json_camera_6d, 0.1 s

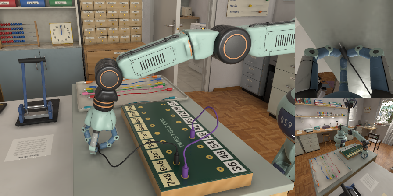R -160 159 779, -21 89 40, 80 39 -46, 15, tips 0 -16 133, 14 8 132, -12 6 132. Base. Camera 436, 0 -93 -37
{"arm": {"position": [-0.160, 0.159, 0.779], "rotation": [0.568, -0.216, 0.794, 0.795, 0.393, -0.461], "gripper": 0.015, "thumb": [0.000, -0.016, 0.133], "index": [0.014, 0.008, 0.132], "middle": [-0.012, 0.006, 0.132]}, "base": [0.000, 0.000, 0.000]}

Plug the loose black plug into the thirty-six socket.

{"arm": {"position": [-0.160, 0.157, 0.778], "rotation": [0.569, -0.215, 0.794, 0.794, 0.394, -0.463], "gripper": 0.000, "thumb": [0.000, -0.015, 0.132], "index": [0.011, 0.007, 0.131], "middle": [-0.010, 0.005, 0.130]}, "base": [0.000, 0.000, 0.000]}
